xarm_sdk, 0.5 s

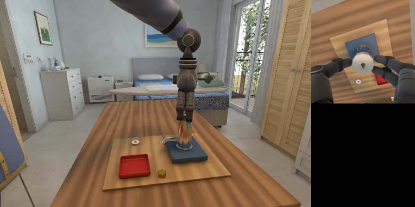R 836 89 978, 0 0 -100, -28 -96 0, 53, tips 0 -40 166, 15 38 166, -15 33 160. Base. Camera 699 -468 1197, 5 96 -28, 100 -5 -1
arm.set_servo_cartesian([836.2, 89.2, 977.7, -180.0, 0.3, -16.0])
arm.set_gripper_position(294)
arm.move_thumb(0.0, -39.7, 165.7)
arm.move_index(15.2, 37.6, 165.6)
arm.move_middle(-15.2, 33.3, 160.5)
base.move(0.0, 0.0, 0.0)

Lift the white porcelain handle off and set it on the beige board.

arm.set_servo_cartesian([836.8, 89.1, 990.8, -180.0, 0.3, -16.0])
arm.set_gripper_position(180)
arm.move_thumb(0.0, -29.9, 160.4)
arm.move_index(15.2, 29.7, 162.0)
arm.move_middle(-15.2, 27.3, 157.5)
